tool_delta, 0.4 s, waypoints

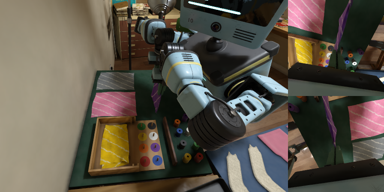R 93 448 629, -6 100 0, -99 -6 -10, 2. L 106 451 484, -7 100 -1, 99 7 9, 2. Base. Camera 643, 4 70 71, 100 -6 0

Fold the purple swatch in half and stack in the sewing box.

R539549499489500500498 L460452499511500500502 B500500500
